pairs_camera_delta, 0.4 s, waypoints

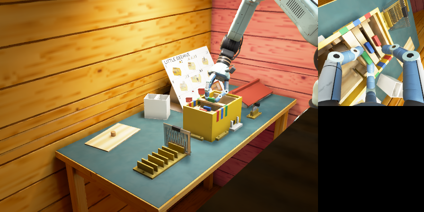R 221 -40 1402, -36 91 -18, -93 -34 14, 41, tips 0 -26 149, 29 17 147, -23 12 147. Base. Camera 663, -3 -92 -39

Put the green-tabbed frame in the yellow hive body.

position x=+2 y=+25 z=+11 rotation rx=+0.5 ry=-0.4 rz=-0.2 grip=-16 thumb thumb_x=+0 thumb_y=+8 thumb_z=-2 index index_x=+0 index_y=+0 index_z=+0 middle middle_x=+9 middle_y=-11 middle_z=-5
